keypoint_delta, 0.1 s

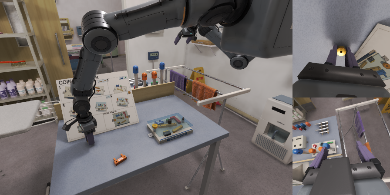R 260 128 1164, -27 72 64, 92 0 39, 94. L -296 527 583, 0 100 0, -62 0 78, 28. Base. Camera 547, -1 45 90, 100 2 0

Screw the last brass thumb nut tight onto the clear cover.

R500500500 L501474500518500479483500523 B500500500
